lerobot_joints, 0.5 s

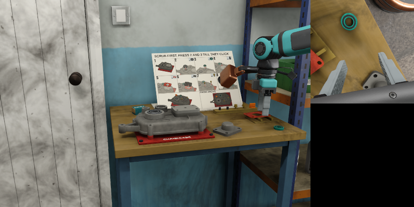R joints 8 -13 116 1 77 -55, 513 -57 78, 0 1 -100, -73 68 1, 58. Camera -39 819 360, 79 -56 -25, -58 -81 -2
{"j1.pos": 7.6, "j2.pos": -13.2, "j3.pos": 115.8, "j4.pos": 0.7, "j5.pos": 77.1, "j6.pos": -54.7, "grip.pos": 53}

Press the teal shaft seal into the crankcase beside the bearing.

{"j1.pos": 15.6, "j2.pos": -14.9, "j3.pos": 121.5, "j4.pos": 0.2, "j5.pos": 73.4, "j6.pos": -47.7, "grip.pos": 53}
